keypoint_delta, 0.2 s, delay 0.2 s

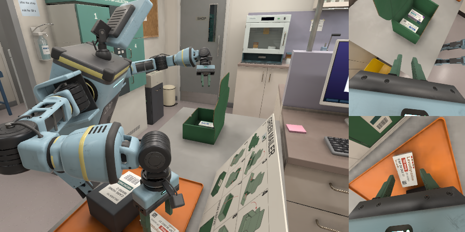R -45 458 385, 0 100 1, -67 0 -74, 68. L 191 326 1238, -3 77 -63, -100 1 6, 26. Base. Camera 506, 0 40 92, 100 1 0

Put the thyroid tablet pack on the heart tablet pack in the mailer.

R499523500501499501501500501 L500500500 B500500500
